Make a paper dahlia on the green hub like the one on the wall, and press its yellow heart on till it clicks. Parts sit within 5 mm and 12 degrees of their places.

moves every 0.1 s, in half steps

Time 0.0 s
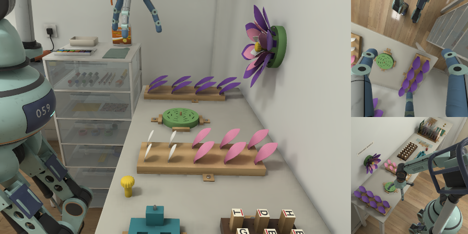C526 R467528457499600500514500599142t500418647i571541647m429541647e401414431

hold
B501498500
B504492500
B508485500
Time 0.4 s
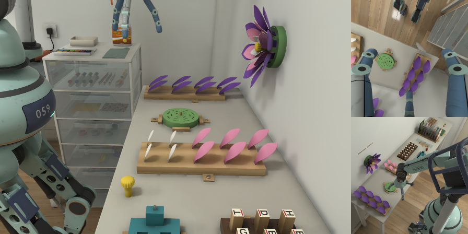C526 R467528455500600500514500599142t500418647i571541647m429541647e402414430

B511478500
B514473500
B516469500
B517468500
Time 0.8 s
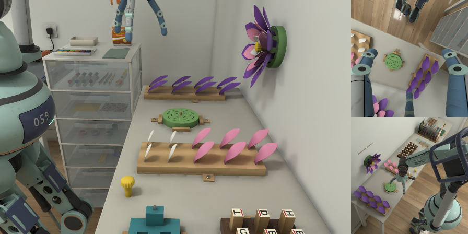C526 R472528442499600500514500599142t500418647i571541647m429541647e406414418

B516469500
B515471500
B513475500
B510481500
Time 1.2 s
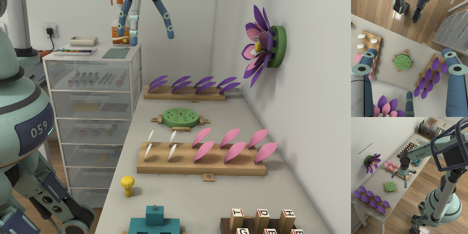C526 R477528429499600500514500599142t500418647i571541647m429541647e411414404

B506488500
hold
hold
hold
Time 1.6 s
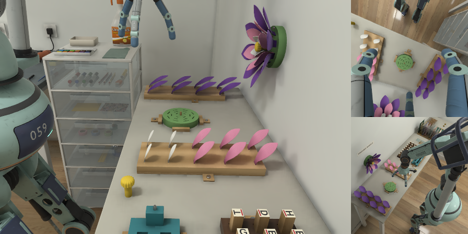C526 R477528427499600500514500599142t500418647i571541647m429541647e412414401

hold
hold
hold
hold
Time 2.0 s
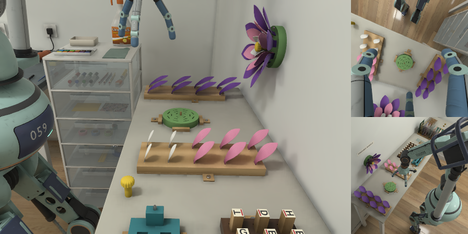C526 R478528427499600500514500599142t500418647i571541647m429541647e412414401

R501504508500498500500t500505500i495497500m505497500
R502508514500494498500t500512500i490494500m510494500
R501514520498492498500t500511500i490494500m510494500
R499516526498490498500t500509499i491495499m509495499
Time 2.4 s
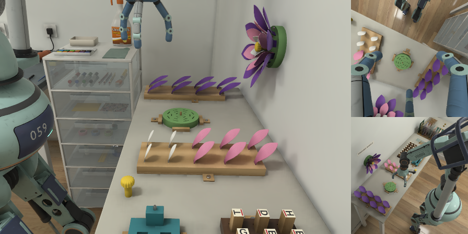C526 R478531431501600499508501600121t500431647i559534647m441534647e414415403

R503520534497488496500t500506500i491495500m509495500
R503524538497486494500t500505500i490495500m510495500
R502528544499482494500t500506500i490494500m510494500
R500530548499480494500t500507500i490494500m510494500
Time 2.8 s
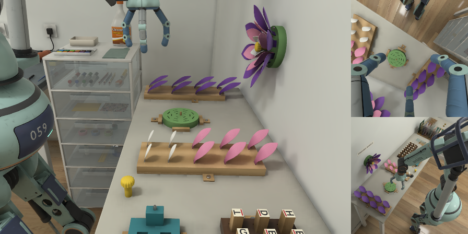C526 R478536439504600497497503600101t500437647i549528647m451528647e418416406

R501532550497482494500t500508500i490494500m510494500
R503532552497482494500t500508500i490494500m510494500
R503532550499480494500t500508500i490494500m510494500
R503532550499480494500t500509500i495497500m505497500
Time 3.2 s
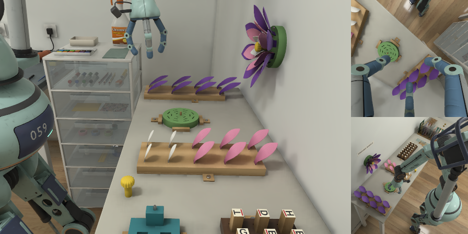C526 R479543451509600496482505598076t500447647i537521647m463521647e424419413

R503532550499480494500t500509500i495497500m505497500
R503532550499480494500t500511500i496498500m504498500
R501532550499480494500t500502500i496498499m504498499
R501532550499482494500t500512498i483490495m517490495
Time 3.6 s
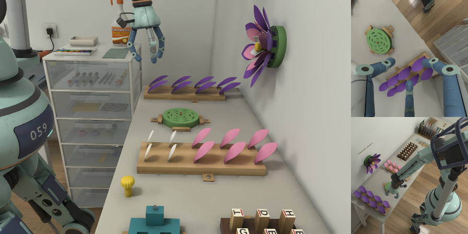C526 R479550462514599497468508594063t500457647i533519646m467519646e429423421

R503534550501482492500t500504499i496497499m504497499
R502534546501482492500t500515497i486492496m514492496
R502534542499482494500t500499501i508505502m492505502
R501536538499484496500
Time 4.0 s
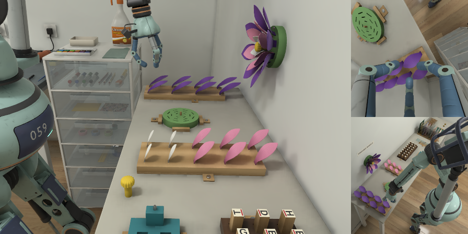C526 R480558472519598498456510589046t500466646i526515645m474515645e433428429

R502534528501490496500
R501532520502492498500
R501530510
R501532504
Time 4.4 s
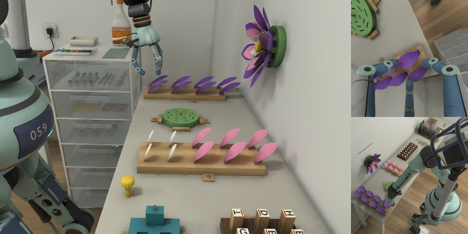C526 R480565476520598500452510587059t500462647i532519646m468519646e437432435

R500532502
R500530500
R500524498
R500516500
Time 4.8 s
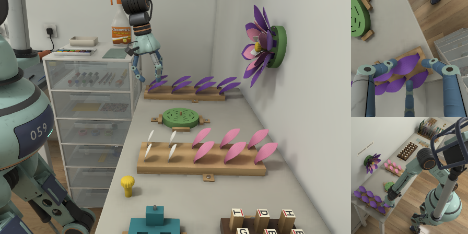C526 R480571476520598500452510587060t500462647i533519646m467519646e440436438

R500506500
R500502500
hold
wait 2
R497510496500498498500
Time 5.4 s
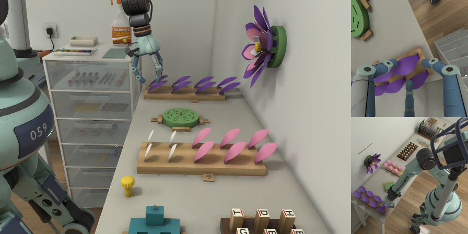C526 R480572476521598500452510587060t500462647i533519646m467519646e440436439

R495522495
R496524499
R498520500
R500514500
